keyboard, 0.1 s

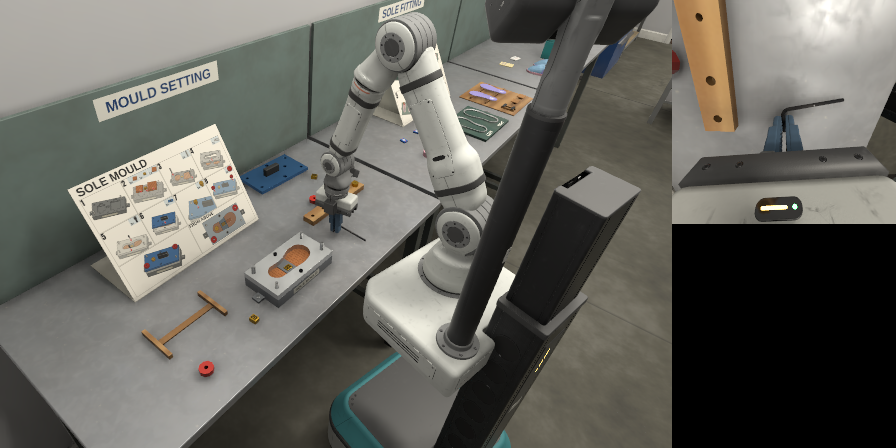R 53 859 1011, 4 100 -3, 87 -5 -49, 5. Base. Camera 885, 4 64 77, 100 -6 0

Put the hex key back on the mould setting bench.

> a1 f3 i1 j1
